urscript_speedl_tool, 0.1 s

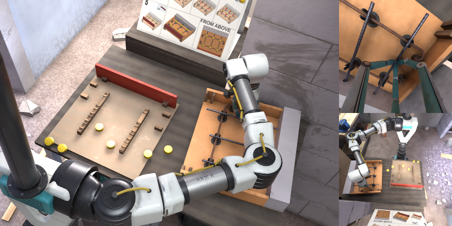R 353 1184 820, 6 100 -2, 28 0 96, 0, tips 0 -9 199, 5 2 199, -5 2 199. Base. Camera 1243, 5 82 57, 100 -6 0

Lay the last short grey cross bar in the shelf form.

speedl(in_tool([-0.032, -0.008, 0.014, 0.00, 0.00, 0.00]), a=5)
rq_move(255)
set_thumb([0.000, 0.000, 0.000])
set_index([0.000, 0.000, 0.000])
set_middle([0.000, 0.000, 0.000])
set_base([0.000, 0.000, 0.00])
